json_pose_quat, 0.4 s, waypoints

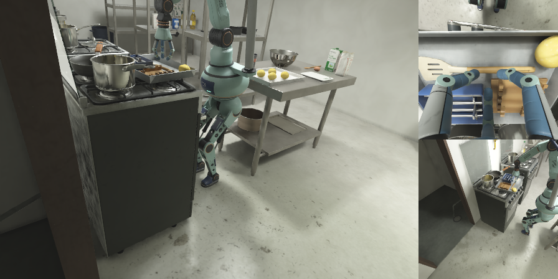R 393 36 994, 1 1 -100, 39 92 1, 38, tips 0 -27 147, 23 13 146, -23 13 146. Base. Camera 1078 1317 1314, -56 -67 -49, -80 60 10
{"arm": {"position": [0.393, 0.036, 0.994], "rotation": [0.004, 0.201, 0.980, 0.004], "gripper": 0.038, "thumb": [0.000, -0.027, 0.147], "index": [0.023, 0.013, 0.146], "middle": [-0.023, 0.013, 0.146]}, "base": [0.000, 0.000, 0.000]}

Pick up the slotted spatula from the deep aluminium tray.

{"arm": {"position": [0.392, 0.034, 0.944], "rotation": [0.004, 0.203, 0.979, 0.004], "middle": [-0.023, 0.014, 0.146]}}
